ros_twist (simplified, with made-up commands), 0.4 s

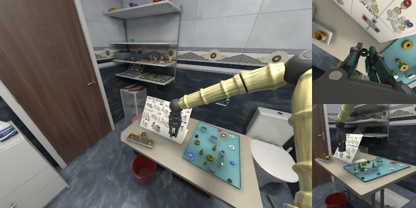R 678 -127 140, 0 0 -100, -14 -99 0, 20. Base. Camera 140 -1 703, 86 0 -51, 0 -100 0

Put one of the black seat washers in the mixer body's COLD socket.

twist: {linear: {x: 0.006, y: 0.278, z: -0.003}, angular: {x: 0.01, y: 0.00, z: -0.46}}
gripper: {position: 0.011}
cmd_vel: {linear: {x: 0.000, y: 0.000}, angular: {z: 0.000}}
